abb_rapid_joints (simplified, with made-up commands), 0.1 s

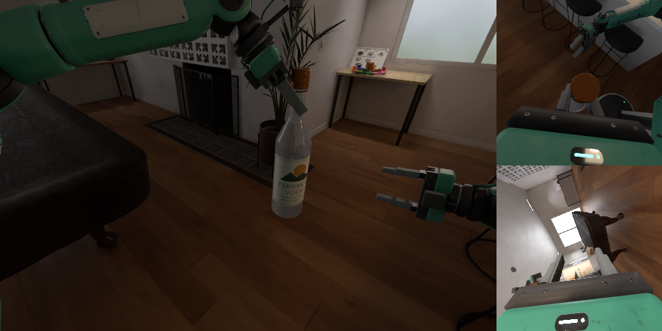R joints 94 57 -102 97 1 29 5, 674 -160 1009, 34 93 -15, -21 -8 -97, 62. L joints 130 37 -104 92 139 -63 153, 592 62 1210, 14 -63 -76, -98 -21 0, 28. Torso joints 531. Base. Head 17 32. Camera 143 27 1344, 81 25 -53, 29 -96 0
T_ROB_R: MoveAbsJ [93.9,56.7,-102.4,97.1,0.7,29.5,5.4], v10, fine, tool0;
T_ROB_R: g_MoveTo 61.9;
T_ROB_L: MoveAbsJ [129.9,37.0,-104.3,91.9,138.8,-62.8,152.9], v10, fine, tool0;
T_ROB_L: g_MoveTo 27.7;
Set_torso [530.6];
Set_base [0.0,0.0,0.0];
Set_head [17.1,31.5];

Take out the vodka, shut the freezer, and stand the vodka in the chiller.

T_ROB_R: MoveAbsJ [93.9,56.8,-102.4,97.1,0.7,29.5,5.4], v300, fine, tool0;
T_ROB_L: MoveAbsJ [130.0,37.1,-104.2,91.8,138.9,-62.8,152.9], v400, fine, tool0;
T_ROB_L: g_MoveTo 0.1;
Set_base [53.2,-1.4,-3.0];
